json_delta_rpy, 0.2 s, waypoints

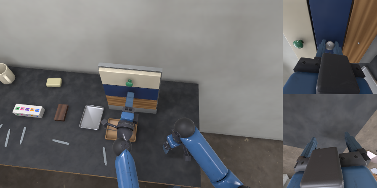R 450 -101 71, 0 0 -100, 0 -100 0, 94. L 692 19 210, 87 -50 0, 8 15 -99, 29. Camera 257 155 1039, 45 -20 -87, -40 -92 0

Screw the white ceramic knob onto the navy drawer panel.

{"right": {"position": {"x": -0.5, "y": -0.1, "z": 0.2}}, "left": {"position": {"x": -1.1, "y": -0.6, "z": 0.6}, "rotation": {"roll": -0.5, "pitch": 0.2, "yaw": 0.0}, "grip": 0.46}}
